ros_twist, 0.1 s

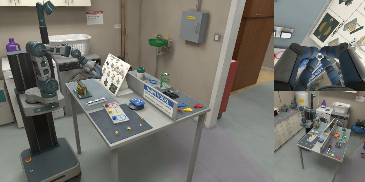R 222 472 1066, 21 61 -76, 24 73 64, 14, tips 0 -15 157, 17 0 157, 0 17 157, -16 0 157. Base. Camera 1616 -161 1667, -73 53 -44, 58 81 3

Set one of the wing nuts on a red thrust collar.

twist: {linear: {x: 0.000, y: 0.000, z: 0.000}, angular: {x: 0.00, y: 0.00, z: 0.00}}
gripper: {position: 0.000}
thumb: {thumb_x: 0.000, thumb_y: 0.000, thumb_z: 0.000}
index: {index_x: 0.000, index_y: 0.000, index_z: 0.000}
middle: {middle_x: 0.000, middle_y: 0.000, middle_z: 0.000}
ring: {ring_x: 0.000, ring_y: 0.000, ring_z: 0.000}
cmd_vel: {linear: {x: -0.080, y: 0.000}, angular: {z: 0.03}}
